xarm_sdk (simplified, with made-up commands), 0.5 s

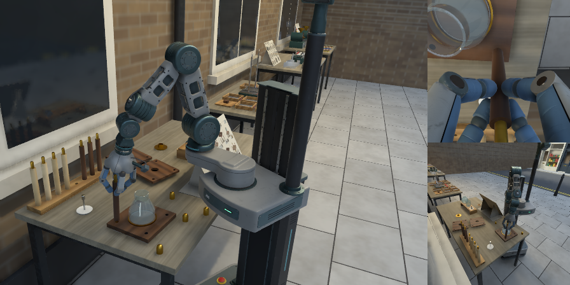R 399 -265 168, 12 -18 -98, 94 -28 17, 17, tips 0 -17 157, 18 0 157, 0 19 157, -18 0 157. Base. Camera 868 791 835, -61 -69 -39, -77 64 6
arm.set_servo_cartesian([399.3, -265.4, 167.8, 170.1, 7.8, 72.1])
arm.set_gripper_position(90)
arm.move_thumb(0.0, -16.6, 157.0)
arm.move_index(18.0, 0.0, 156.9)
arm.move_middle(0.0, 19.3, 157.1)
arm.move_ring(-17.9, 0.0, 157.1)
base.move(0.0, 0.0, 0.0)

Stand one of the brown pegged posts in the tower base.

arm.set_servo_cartesian([398.6, -265.3, 155.6, 170.1, 7.8, 72.1])
arm.set_gripper_position(12)
arm.move_thumb(0.0, -7.3, 152.7)
arm.move_index(4.1, 0.0, 150.0)
arm.move_middle(1.0, 5.3, 151.1)
arm.move_ring(-3.6, 0.0, 149.9)
base.move(0.2, 0.0, 0.0)
